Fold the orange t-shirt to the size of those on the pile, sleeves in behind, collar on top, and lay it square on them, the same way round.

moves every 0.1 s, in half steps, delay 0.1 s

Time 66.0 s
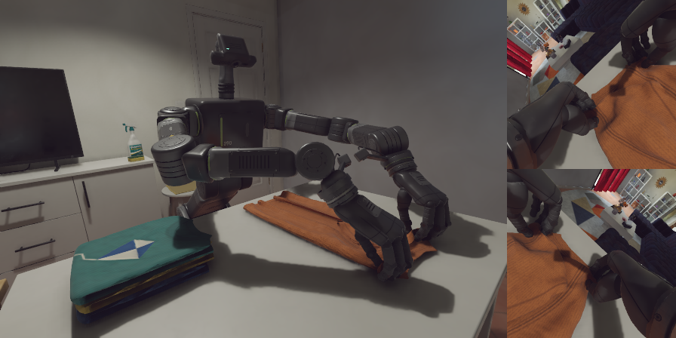C513 R557571346508600504577496437000t518546620i521561625m504560624r487558622l473559609e458522381 L588570369493600495464503593006t513465624i521444626m504444626r487440621l473444609e586519474

Ri499478491m501490496l500498500 Lt502496500i500507499m500507499r500505500l500505500
R494510504t503525486i501477491m501489496r500497499l500498500 Lt502494499i500508498m500508498r500505500l500505500
Lm500506498r500505500
Rt502526486 Lt503483494i499510496m500507496r500509500
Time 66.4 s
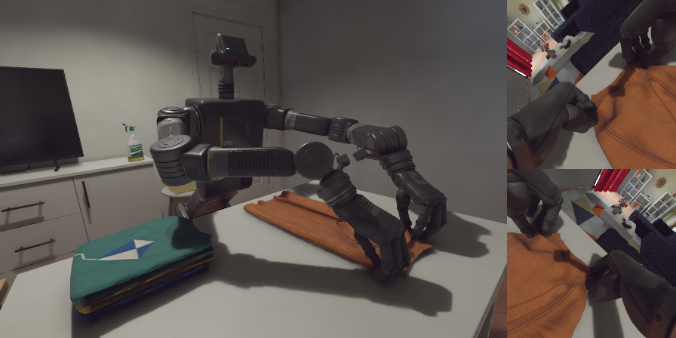C513 R557571346508600504577496437000t520545620i526560626m504560625r487555622l473557609e458522381 L588570370493600494464503593002t513465625i521447626m504447627r487446622l472450609e586519474

Rt500527485l500499500 Lt505468486i498518492m501510494
Rt500527485r501499500 Lt507458477i497524488m501513492
Rm500488495r501498500l500499500
R496510502
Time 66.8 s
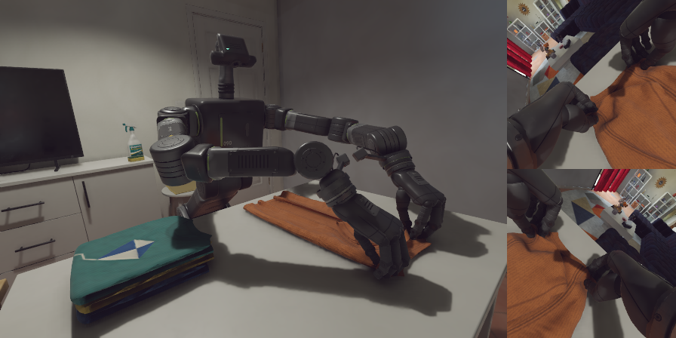C513 R557571346508600504577496437000t521545621i528560626m504560625r487554621l473556609e458522381 L588570370493600495464503593000t514463624i522448626m501449625r487452622l472451609e586519474

Rr500499500 Lm504512494
hold
Rt500528484
hold
